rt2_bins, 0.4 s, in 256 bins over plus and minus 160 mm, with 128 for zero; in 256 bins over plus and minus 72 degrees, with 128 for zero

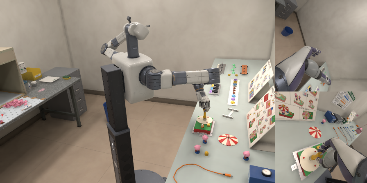R 502 -168 132, 1 0 -100, -22 -98 0, 16, tips 15 32 124, 24 63 126, 7 63 125, -10 42 56, -22 42 51. L 376 446 661, 99 10 3, 8 -93 36, 96, tips 15 12 123, 21 -106 124, 4 -106 125, -13 -107 122, -28 -104 102. Base. Camera -532 -1302 990, 37 83 -42, 89 -44 -8

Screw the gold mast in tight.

0 128 128 128 128 129 51 252 128 131 127 128 127 128 128 127 128 128 128 128 128 128 128 128 128 128 128 128 128 0 128 128 128 128 128 128 128 128 128 128 128 128 128 128 128 128 128 128
